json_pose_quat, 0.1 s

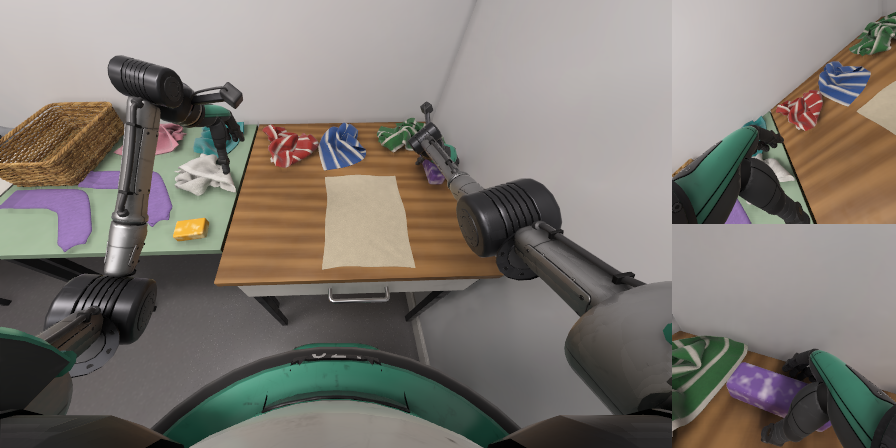R 711 -332 835, 47 0 -88, -1 -100 0, 82, tips 15 -1 125, 21 96 126, 4 95 125, -12 96 122, -28 96 106. L 544 244 1008, 0 0 -100, -100 0 0, 96, tips 15 12 123, 21 -106 124, 4 -106 125, -13 -107 122, -28 -104 102. Base. Head 0 52. Camera 104 0 1347, 57 0 -82, 0 -100 0
{"right": {"position": [0.711, -0.332, 0.835], "rotation": [0.001, 0.970, -0.007, 0.245], "gripper": 0.082, "thumb": [0.015, -0.001, 0.125], "index": [0.021, 0.096, 0.126], "middle": [0.004, 0.095, 0.125], "ring": [-0.012, 0.096, 0.122], "little": [-0.028, 0.096, 0.106]}, "left": {"position": [0.544, 0.244, 1.008], "rotation": [0.000, 0.707, -0.707, -0.001], "gripper": 0.096, "thumb": [0.015, 0.012, 0.123], "index": [0.021, -0.106, 0.124], "middle": [0.004, -0.106, 0.125], "ring": [-0.013, -0.107, 0.122], "little": [-0.028, -0.104, 0.102]}, "base": [0.000, 0.000, 0.000], "head": [-0.001, 0.899]}

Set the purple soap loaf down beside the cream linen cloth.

{"right": {"rotation": [0.001, 0.970, -0.007, 0.244], "gripper": 0.078, "thumb": [0.015, 0.001, 0.125], "index": [0.021, 0.093, 0.126], "middle": [0.004, 0.091, 0.125], "ring": [-0.012, 0.092, 0.122], "little": [-0.027, 0.096, 0.106]}}
